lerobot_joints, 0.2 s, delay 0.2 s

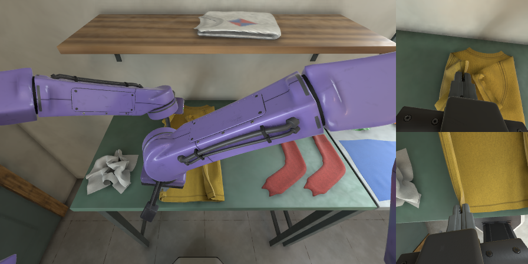R joints 142 2 63 116 -42 -51 108, 340 96 61, 17 20 -97, -1 -98 -20, 4. L joints 129 25 50 104 54 57 -110, 625 90 99, 72 -3 -69, -7 -100 -3, 3. Torso joints 599. Base. Head 0 48. Camera 129 0 513, 67 0 -74, 0 -100 0
{"right_j1.pos": 142.2, "right_j2.pos": 1.8, "right_j3.pos": 63.1, "right_j4.pos": 115.6, "right_j5.pos": -42.3, "right_j6.pos": -50.7, "right_j7.pos": 108.1, "right_grip.pos": 4, "left_j1.pos": 129.1, "left_j2.pos": 24.9, "left_j3.pos": 49.9, "left_j4.pos": 104.0, "left_j5.pos": 53.7, "left_j6.pos": 57.4, "left_j7.pos": -110.2, "left_grip.pos": 4, "t1.pos": 599.0, "forward.pos": 0.0, "left.pos": 0.0, "turn_left.pos": 0.0, "pan.pos": 0.0, "tilt.pos": 47.9}

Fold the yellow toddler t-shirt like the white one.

{"right_j1.pos": 143.2, "right_j2.pos": 7.3, "right_j3.pos": 59.9, "right_j4.pos": 122.3, "right_j5.pos": -48.7, "right_j6.pos": -43.0, "right_j7.pos": 107.6, "right_grip.pos": 1, "left_j1.pos": 126.3, "left_j2.pos": 19.3, "left_j3.pos": 51.8, "left_j4.pos": 99.0, "left_j5.pos": 60.0, "left_j6.pos": 53.4, "left_j7.pos": -121.7, "left_grip.pos": 2, "t1.pos": 599.0, "forward.pos": 0.0, "left.pos": 0.0, "turn_left.pos": 0.0, "pan.pos": 0.0, "tilt.pos": 47.9}
